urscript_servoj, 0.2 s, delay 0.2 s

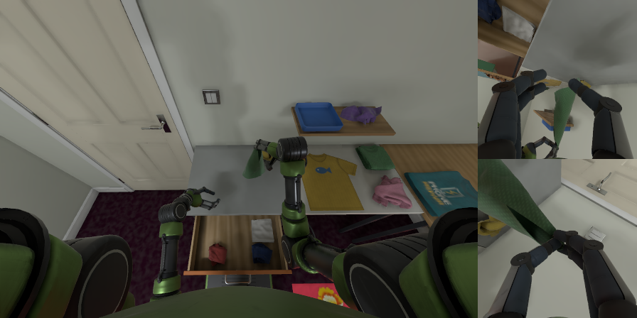R joints -10 7 132 -7 -108 -58, 561 -91 1139, 65 55 -52, -4 71 70, 0, tips 0 -2 144, 12 3 146, -12 5 146. L joints 7 -29 125 25 -49 -146, 400 122 936, 27 -69 -67, 88 46 -13, 34, tips 0 26 146, 12 -25 147, -12 -25 147. Torso joints 698. Base. Head 0 55. Camera 104 0 1693, 57 0 -82, 0 -100 0
servoj([-0.1681, 0.1227, 2.3032, -0.1264, -1.8833, -1.0202]) # right
rq_move(255) # right
set_thumb([0.000, -0.002, 0.144]) # right
set_index([0.012, 0.003, 0.146]) # right
set_middle([-0.012, 0.005, 0.146]) # right
servoj([0.1154, -0.4982, 2.1889, 0.4387, -0.8483, -2.5543]) # left
rq_move(186) # left
set_thumb([0.000, 0.026, 0.146]) # left
set_index([0.012, -0.025, 0.147]) # left
set_middle([-0.012, -0.025, 0.147]) # left
set_torso([0.698])
set_base([0.000, 0.000, 0.0000])
set_head([-0.0015, 0.9593])

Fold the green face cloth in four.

servoj([-0.1568, 0.1084, 2.2924, -0.0597, -1.8690, -0.8667]) # right
set_thumb([0.000, 0.025, 0.125]) # right
set_index([0.012, -0.019, 0.133]) # right
set_middle([-0.012, -0.018, 0.133]) # right
servoj([0.1154, -0.4974, 2.1881, 0.4385, -0.8486, -2.5540]) # left
set_thumb([0.000, 0.026, 0.145]) # left
set_base([0.000, 0.000, 0.0001])
